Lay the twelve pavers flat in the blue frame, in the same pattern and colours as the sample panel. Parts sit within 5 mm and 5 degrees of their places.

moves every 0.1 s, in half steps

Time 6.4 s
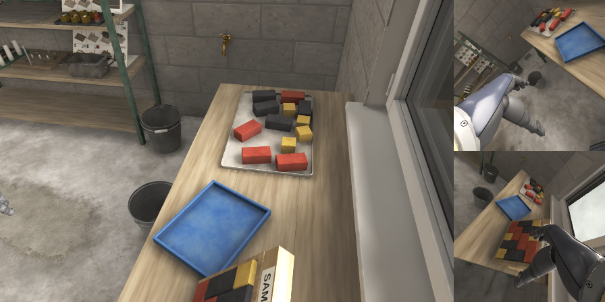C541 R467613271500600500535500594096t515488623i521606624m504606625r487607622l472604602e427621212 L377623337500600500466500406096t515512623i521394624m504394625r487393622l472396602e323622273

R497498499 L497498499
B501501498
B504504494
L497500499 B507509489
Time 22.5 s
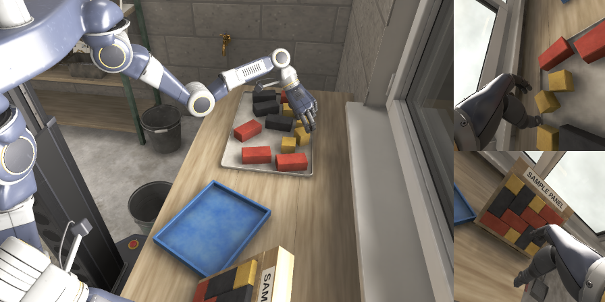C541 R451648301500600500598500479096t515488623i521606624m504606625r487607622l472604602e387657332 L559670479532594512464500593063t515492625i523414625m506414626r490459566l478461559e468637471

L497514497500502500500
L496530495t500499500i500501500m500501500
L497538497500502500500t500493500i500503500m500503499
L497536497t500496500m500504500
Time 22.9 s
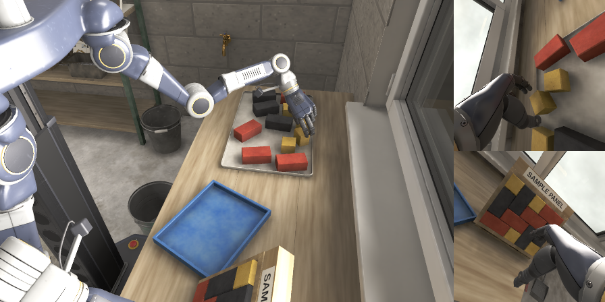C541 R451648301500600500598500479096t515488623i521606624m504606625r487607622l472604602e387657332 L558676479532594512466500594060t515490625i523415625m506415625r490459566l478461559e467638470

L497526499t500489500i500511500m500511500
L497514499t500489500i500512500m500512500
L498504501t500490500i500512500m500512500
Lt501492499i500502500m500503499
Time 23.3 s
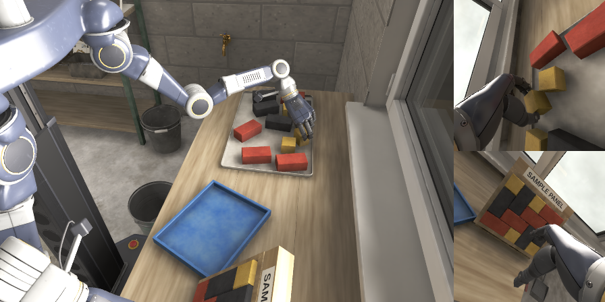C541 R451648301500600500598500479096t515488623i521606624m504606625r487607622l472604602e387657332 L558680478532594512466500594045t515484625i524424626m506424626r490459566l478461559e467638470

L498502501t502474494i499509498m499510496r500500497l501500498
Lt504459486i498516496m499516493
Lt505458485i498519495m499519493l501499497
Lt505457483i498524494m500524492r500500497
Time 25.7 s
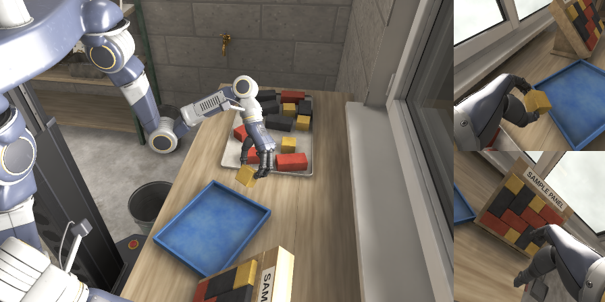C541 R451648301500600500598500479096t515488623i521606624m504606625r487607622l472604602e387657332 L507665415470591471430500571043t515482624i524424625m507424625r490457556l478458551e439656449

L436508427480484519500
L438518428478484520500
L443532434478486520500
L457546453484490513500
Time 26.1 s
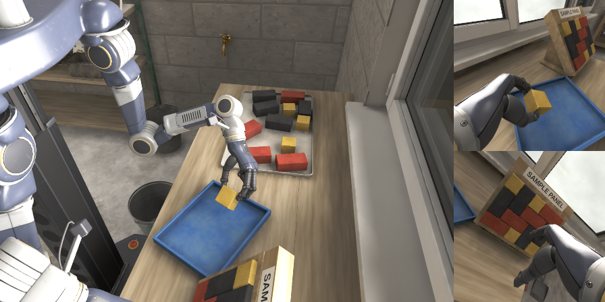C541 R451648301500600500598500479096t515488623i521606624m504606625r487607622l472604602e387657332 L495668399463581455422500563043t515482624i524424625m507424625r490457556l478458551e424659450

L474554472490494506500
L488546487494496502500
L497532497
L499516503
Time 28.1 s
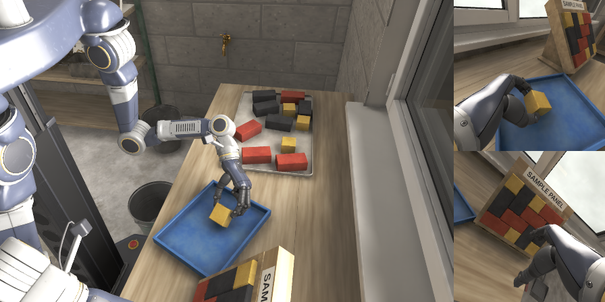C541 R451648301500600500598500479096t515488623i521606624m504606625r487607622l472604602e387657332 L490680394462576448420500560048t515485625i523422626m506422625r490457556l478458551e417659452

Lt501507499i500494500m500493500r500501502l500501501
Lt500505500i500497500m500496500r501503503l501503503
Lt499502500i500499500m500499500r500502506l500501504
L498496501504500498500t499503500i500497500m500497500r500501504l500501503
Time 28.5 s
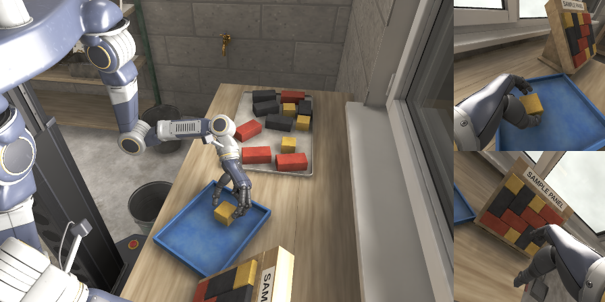C541 R451648301500600500598500479096t515488623i521606624m504606625r487607622l472604602e387657332 L490680394461576448420500560058t515490624i523418626m506417625r490460559l478460553e417659452

L497490499509500494500r500500503l500501506
L495482498516500487500t500502500r500500502
L494478496523500482500r500500502
L493476494525500481500r500500502
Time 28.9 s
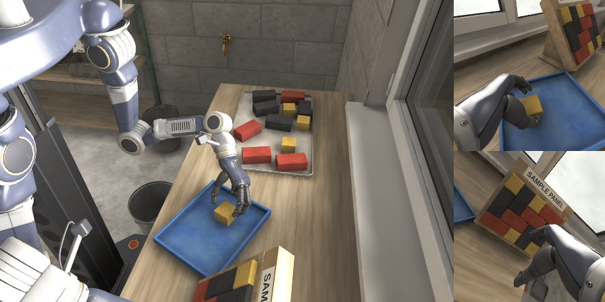C541 R451648301500600500598500479096t515488623i521606624m504606625r487607622l472604602e387657332 L490677393469585458420500559063t515492624i523415626m506414625r490460563l478461559e417659453

L496478495527500481500r500500502
L496482495527500481500r500500502
L494486496526502479500r500500502
L494488496528502478500
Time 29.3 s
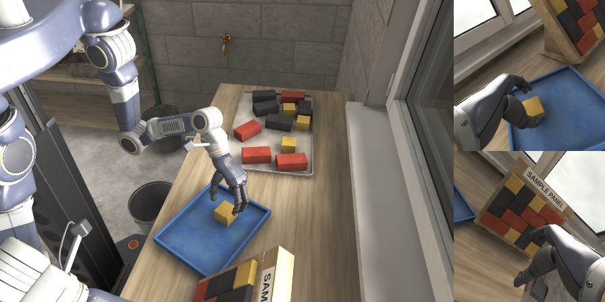C541 R451648301500600500598500479096t515488623i521606624m504606625r487607622l472604602e387657332 L490673393483596477420500560063t515492624i523415626m506414625r490460565l478461559e418659453

L494492496529500480500
L497494497527500481500
L497498499523500482500
L497498499516500487500
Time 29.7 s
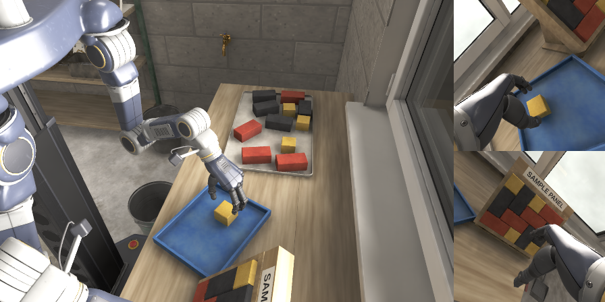C541 R451648301500600500598500479096t515488623i521606624m504606625r487607622l472604602e387657332 L490672393497600497420500560063t515492624i523415626m506414625r490460566l478461559e419659453

hold
hold
hold
L500506506
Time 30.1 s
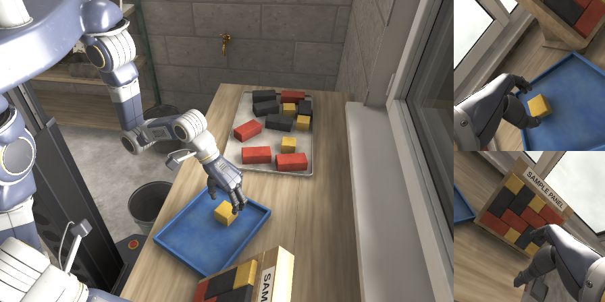C541 R451648301500600500598500479096t515488623i521606624m504606625r487607622l472604602e387657332 L490672393500600500420500560063t515492624i523415626m506414625r490460566l478461559e419659453

L502514510500502500500
L501522508
L500524504
L499526503t500492500i500503500m500504500r500500499
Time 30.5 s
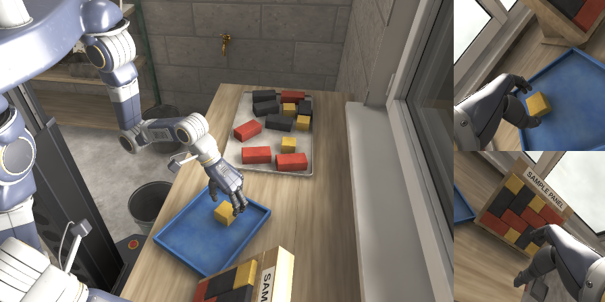C541 R451648301500600500598500479096t515488623i521606624m504606625r487607622l472604602e387657332 L490676394499600500420499561063t515492624i523415626m506414625r490460566l478461559e417659454

L498526501t500497500r500499500
L498518501t500489500i500511500m500511500r500500501
L498510501t500489500i500512500m501512500r500500501
Lt500489500i500512500m501511500
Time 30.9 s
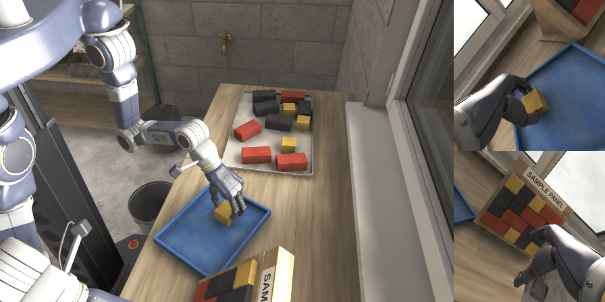C541 R451648301500600500598500479096t515488623i521606624m504606625r487607622l472604602e387657332 L490680394499600500420499561049t515485625i523422626m506422626r490460566l478461559e415659455

L499502503t500495499i500503499m500503499
Lt502477495i499510498m499510496r500500497l501499498
Lt504461487i498517495m499517493
Lt504457485i498521495m499520493r500500497l501499497
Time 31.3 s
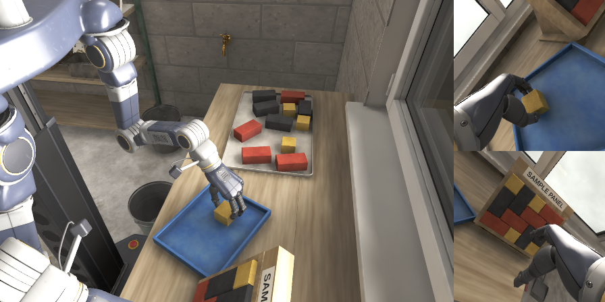C541 R451648301500600500598500479096t515488623i521606624m504606625r487607622l472604602e387657332 L490681394500600500420500561043t515483624i524425625m506424625r490460564l479461558e415659455

Lt504456484i498523494m499522492r500500497
L498498501r500500497l501500498
L500484500r500500497l500500498
L503468501r500500497l500500498
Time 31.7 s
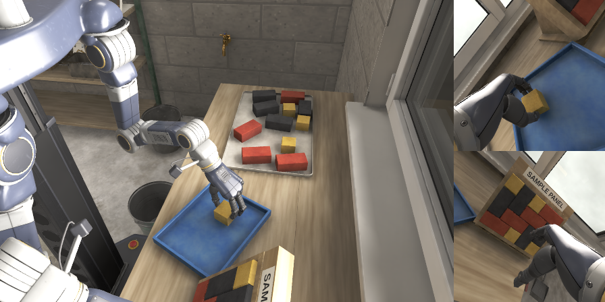C541 R451648301500600500598500479096t515488623i521606624m504606625r487607622l472604602e387657332 L490681394499600500420499560043t516482625i524425625m506425625r490460561l479460555e415659455

L513450501
L527440502r500499497l500499498
L546452503
L564474502
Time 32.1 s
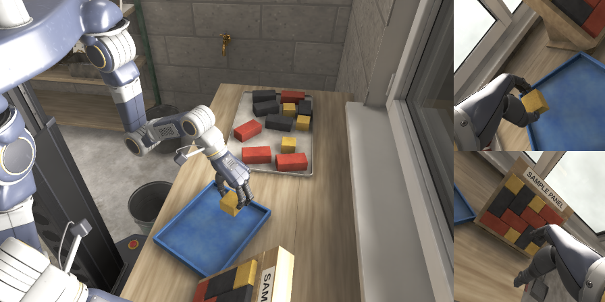C541 R451648301500600500598500479096t515488623i521606624m504606625r487607622l472604602e387657332 L497669394499600500420500561043t516482625i524425625m506425625r490459558l479459553e425659449

L566488503499498498500r499499498l500499498
L558494505
L541496505
L525496503r500498499
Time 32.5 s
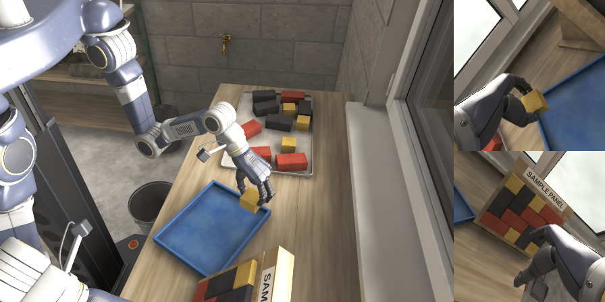C541 R451648301500600500598500479096t515488623i521606624m504606625r487607622l472604602e387657332 L510668395500600500420500560043t516482625i524425625m506425625r490458556l478458551e434657445

L512498502
L503498501
hold
hold
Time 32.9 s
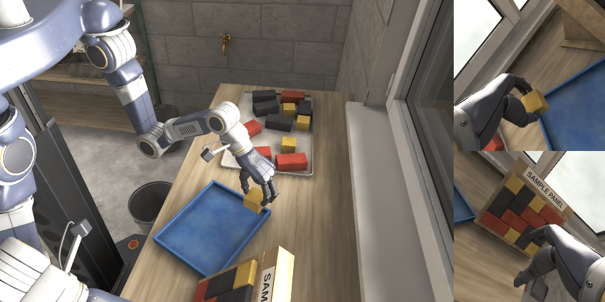C541 R451648301500600500598500479096t515488623i521606624m504606625r487607622l472604602e387657332 L511668395500600500420500560043t516482625i524425625m506425625r490457556l478458551e435657445

L496510500
L496524500
L496532500
L496532502
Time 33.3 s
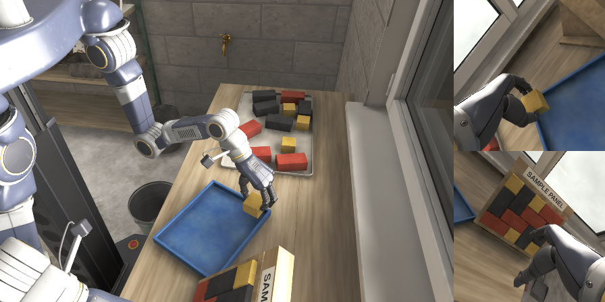C541 R451648301500600500598500479096t515488623i521606624m504606625r487607622l472604602e387657332 L511674394500600500420500560043t516482625i524425625m506425625r490457556l478458551e432658446

L498528501
L499524503
L503520501
L505518502
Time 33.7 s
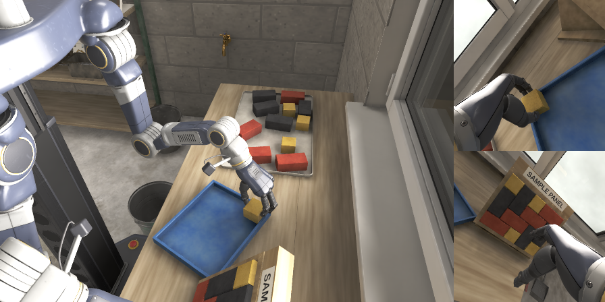C541 R451648301500600500598500479096t515488623i521606624m504606625r487607622l472604602e387657332 L511680394500600500420500560043t516482625i524425625m506425625r490457556l478458551e430658447

L505512502
L503506503
hold
hold
L501498502
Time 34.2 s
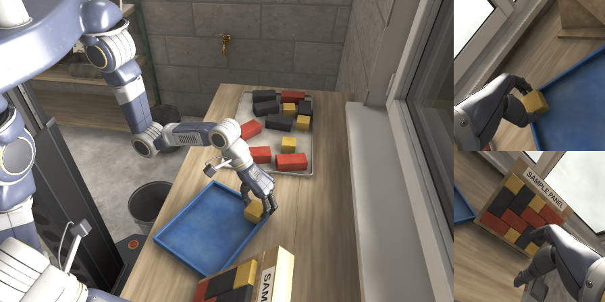C541 R451648301500600500598500479096t515488623i521606624m504606625r487607622l472604602e387657332 L512681394500600500420500560043t516483625i524425625m506425625r490457556l478458551e430658447

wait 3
L501500502t502462487i498520495m500518494
Lt500483497i499508499m500508498
Lt500501500i500499500m500499500
Lt500502500i500498500m500498500
L499500503t500502500i500497500m500497500
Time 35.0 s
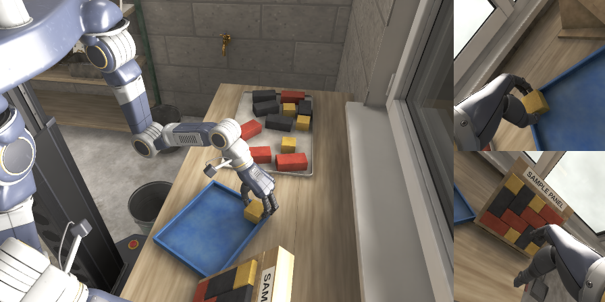C541 R451648301500600500598500479096t515488623i521606624m504606625r487607622l472604602e387657332 L512681394500600500420500560048t516486625i524423625m506423625r490457556l478458551e430658447

Lt500503500i500496500m500496500
Lt500506499i500494500m500494500r500502504l500501503
Lt500504500i500497500m500497500
L498498501i500498500m500498500r500502507l501502506
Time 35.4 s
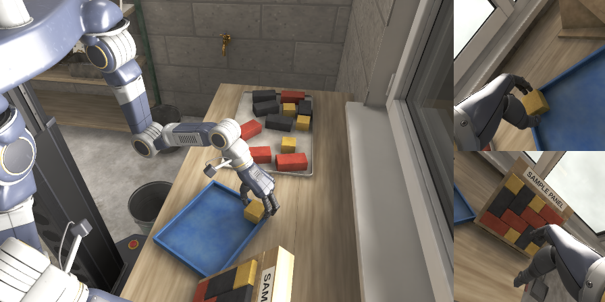C541 R451648301500600500598500479096t515488623i521606624m504606625r487607622l472604602e387657332 L512681394500600500420500560057t516491624i524418625m506418625r490459559l478459553e430658447

L498484501t500503500i500496500m500496500r500500504
L500464504r500500504l500500503
L506450519498492501500t499501500r500500502l500500502
L513442542496482502500r500500502l500500502
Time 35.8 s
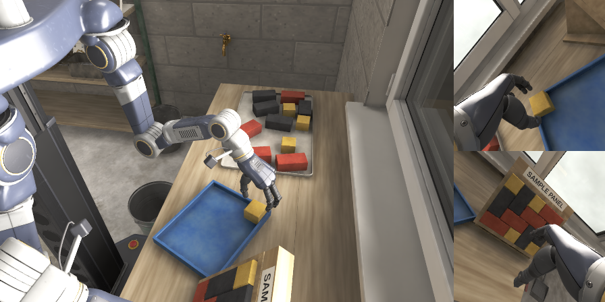C541 R451648301500600500598500479096t515488623i521606624m504606625r487607622l472604602e387657332 L513672397500600499417501556063t515493624i524415625m506414625r490459564l478460558e432658446

L520450572496472502500r500500502
L530466596494462502500
L533480609494458500500r500501501l501500501
L534492616494458500500r500501501
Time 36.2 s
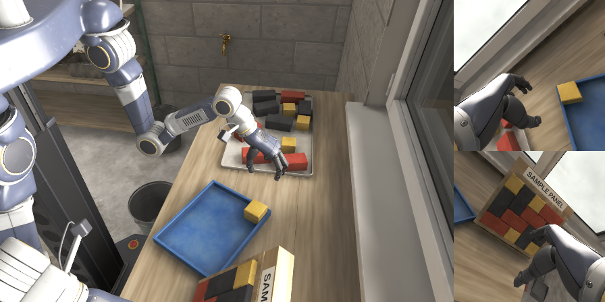C541 R451648301500600500598500479096t515488623i521606624m504606625r487607622l472604602e387657332 L520666419500600494405502530063t515492624i524414625m506414625r490459566l479461559e433657447

L535498618494458500500
L536500617493458499500
L536500615495458498500
L534498616495458498500
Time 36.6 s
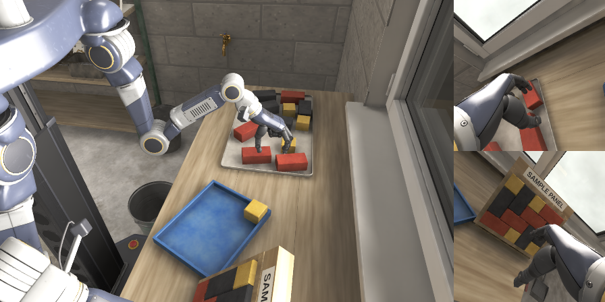C541 R451648301500600500598500479096t515488623i521606624m504606625r487607622l472604602e387657332 L528666444503599490400503498063t515492624i524414625m506414625r490460566l479461559e434657449

L535498618495458498500
L534500616495458498500
L534500616496458495500
L534498616496456495500
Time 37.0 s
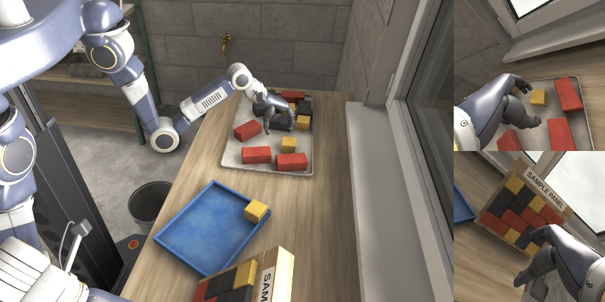C541 R451648301500600500598500479096t515488623i521606624m504606625r487607622l472604602e387657332 L535666467509599487405504469063t515492624i524414625m506414625r490460566l479461559e441656450

L534498616496456495500
L534498616498458494500
L533500614498458494500
L533500614498458494500
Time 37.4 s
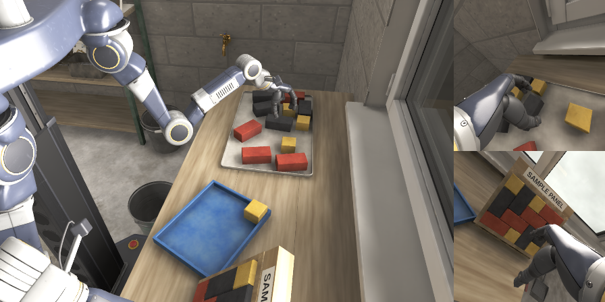C541 R451648301500600500598500479096t515488623i521606624m504606625r487607622l472604602e387657332 L544666496517598488423506437063t515492625i524414625m506414625r490460566l479461559e451652454

L535498613499456492500
L535498613499456492500
L535498613500458494500
L535498613500458494500
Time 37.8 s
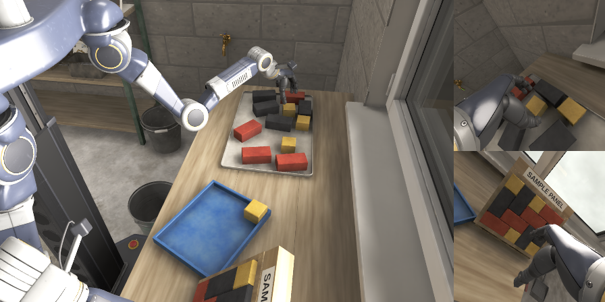C541 R451648301500600500598500479096t515488623i521606624m504606625r487607622l472604602e387657332 L552666522525597493448507415063t515492625i524414625m506414625r490460566l479461559e463644460

L533500608501458493500
L530504602501460493500
L526510585501466493500
L519518563502472495500
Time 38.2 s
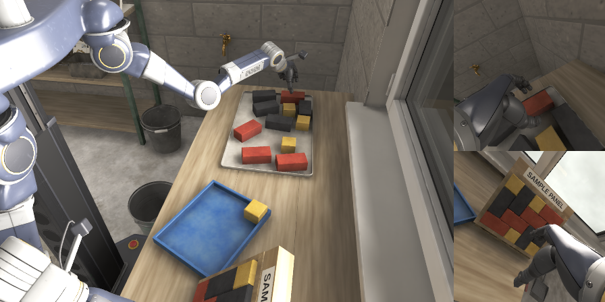C541 R451648301500600500598500479096t515488623i521606624m504606625r487607622l472604602e387657332 L559668544530595501474509404063t515492625i524414625m506414625r490460566l479461560e472632470

L511524539503480497500
L506524519501490497500
L502516506502496499500
hold
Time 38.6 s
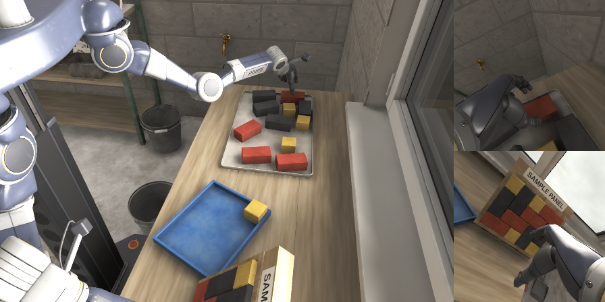C541 R451648301500600500598500479096t515488623i521606624m504606625r487607622l472604602e387657332 L560673548531595504481510402063t515492625i524414625m506414625r490460566l479461560e474628475

hold
hold
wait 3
L497498497
hold
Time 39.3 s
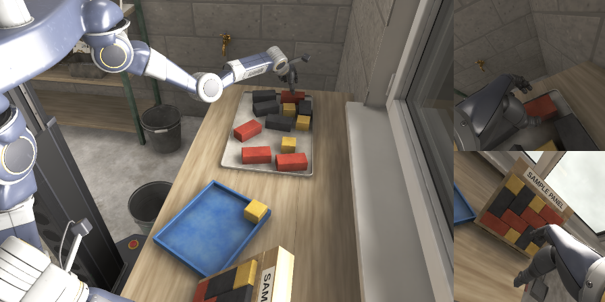C541 R451648301500600500598500479096t515488623i521606624m504606625r487607622l472604602e387657332 L560673548531595504481510402063t515492625i524414625m506414625r490460566l479461560e474628474

hold
hold
L497514497
L497532497
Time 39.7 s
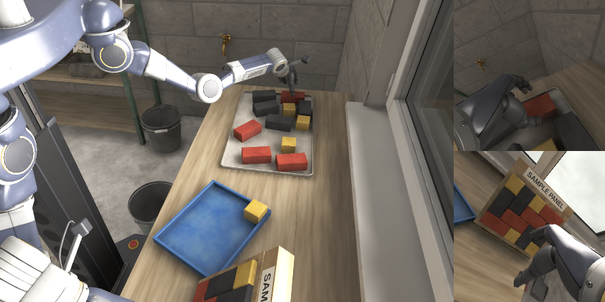C541 R451648301500600500598500479096t515488623i521606624m504606625r487607622l472604602e387657332 L560675547530595504481510402063t515492625i524414625m506414625r490460566l479461560e474629474

L497538499t501493500i500503500m500504500r500500499l500500499
L497534499t500497500m500503500r500499500l500501500
L497524499t500490500i500511500m500511500r500499500
L497514499t500489500i500512500m500512500r500500501l500500501
